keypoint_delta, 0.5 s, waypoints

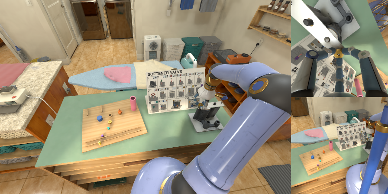R 338 588 504, 1 100 4, -88 3 -47, 19, tips 0 -20 145, 15 7 144, -15 8 145. Base. Camera 750, 0 72 69, 100 0 0

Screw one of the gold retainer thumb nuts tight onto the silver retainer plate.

R497502504493501455523500523t500514494i484491490m515491492 B500500500
